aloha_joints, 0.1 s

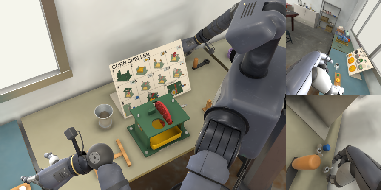R joints 52 69 -118 50 30 35 25, 426 -627 840, 25 -26 -93, 72 69 0, 20, tips 15 22 125, 15 71 125, 6 44 74, -10 40 66, -21 39 60. L joints 3 61 3 128 13 -79 129, 537 439 1220, 83 -15 -53, -18 -98 0, 51, tips 15 -2 125, 15 -93 125, 6 -44 74, -10 -40 66, -22 -39 60. Torso joints 859. Base. Camera 65 708 2071, 27 -59 -76, -90 -43 1
[0.050, 1.073, 0.052, 2.236, 0.228, -1.379, 2.249, 0.54, 0.015, -0.002, 0.125, 0.015, -0.093, 0.125, 0.006, -0.044, 0.074, -0.010, -0.040, 0.066, -0.022, -0.039, 0.060, 0.911, 1.209, -2.061, 0.872, 0.516, 0.612, 0.439, 0.21, 0.015, 0.022, 0.125, 0.015, 0.071, 0.125, 0.006, 0.044, 0.074, -0.010, 0.040, 0.066, -0.021, 0.039, 0.060, 0.859, 0.000, 0.000, 0.000]

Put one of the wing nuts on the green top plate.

[0.049, 1.073, 0.052, 2.236, 0.228, -1.379, 2.249, 0.54, 0.015, -0.002, 0.125, 0.015, -0.092, 0.125, 0.006, -0.044, 0.075, -0.010, -0.040, 0.066, -0.021, -0.039, 0.060, 0.844, 1.142, -2.039, 0.763, 0.551, 0.654, 0.426, 0.14, 0.015, 0.031, 0.125, 0.015, 0.065, 0.125, 0.006, 0.044, 0.074, -0.010, 0.040, 0.066, -0.021, 0.039, 0.060, 0.859, 0.000, 0.000, 0.000]
